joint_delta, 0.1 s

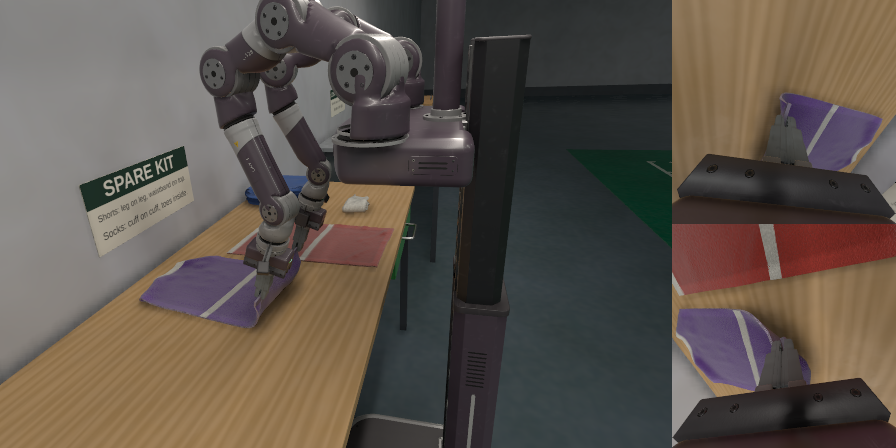R joints -14 62 43 100 1 -44 -77, 330 -126 896, 32 7 -94, -95 1 -32, 4. L joints -13 60 45 99 0 -44 -77, 328 128 900, 32 -7 -95, 95 2 31, 3. Torso joints 946. Base. Camera -65 897 1401, 25 -89 -38, -97 -25 -5

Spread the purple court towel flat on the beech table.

R499501571431494506506498 L495538510476502486504499 T501 B500500500
